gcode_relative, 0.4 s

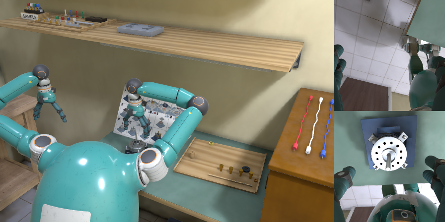R 386 -69 1039, 2 2 -100, -29 -96 -2, 103, tips 0 -61 147, 12 60 148, -12 59 148. L 320 341 1095, 0 0 -100, 0 -100 0, 126, tips 0 75 145, 12 -74 147, -12 -74 147. Camera -834 -500 1815, 86 20 -46, 22 -98 0

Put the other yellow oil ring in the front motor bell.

T1 G91 G1 X0.0 Y0.0 Z0.0 A0.0 B0.0 C0.0 S126.1
T1 M100 (thumb) 0.0 -8.9 -2.1
T1 M100 (index) 0.0 7.6 -1.5
T1 M100 (middle) 0.0 7.5 -1.5
